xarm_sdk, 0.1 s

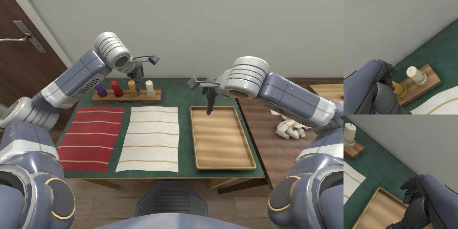R 435 -138 173, 0 0 -100, 100 1 0, 66, tips 15 -1 125, 19 97 126, 5 62 114, -13 67 116, -26 77 111. L 548 140 168, 0 0 -100, -100 -1 0, 71, tips 15 12 123, 16 -105 124, 7 -44 75, -10 -40 66, -22 -39 60. Base. Head 0 55. Camera 106 0 557, 57 0 -82, 0 -100 0
right.set_servo_cartesian([434.9, -137.7, 173.0, 179.8, 0.1, 90.3])
right.set_gripper_position(584)
right.move_thumb(15.2, -1.3, 124.8)
right.move_index(18.6, 97.5, 126.2)
right.move_middle(5.0, 61.9, 113.6)
right.move_ring(-12.5, 67.5, 115.9)
right.move_little(-25.8, 77.2, 111.3)
left.set_servo_cartesian([548.5, 139.9, 168.3, -179.9, 0.2, -89.7])
left.set_gripper_position(632)
left.move_thumb(15.0, 12.1, 123.0)
left.move_index(15.7, -105.0, 124.0)
left.move_middle(6.6, -43.5, 74.8)
left.move_ring(-10.0, -40.1, 66.2)
left.move_little(-21.5, -38.5, 59.9)
base.move(0.0, 0.0, 0.0)
head.move(0.0, 55.0)

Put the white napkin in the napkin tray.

right.set_gripper_position(619)
right.move_thumb(15.3, -11.4, 123.2)
right.move_index(15.5, 106.1, 123.2)
right.move_middle(5.7, 43.6, 78.3)
right.move_ring(-10.3, 40.0, 68.3)
right.move_little(-20.5, 37.2, 68.8)
left.set_gripper_position(630)
left.move_thumb(15.0, 12.7, 123.0)
left.move_index(15.6, -105.6, 124.0)
left.move_middle(6.6, -43.5, 74.6)
left.move_ring(-10.0, -40.4, 66.2)
left.move_little(-21.3, -38.5, 60.2)
base.move(-0.1, 0.2, 0.0)
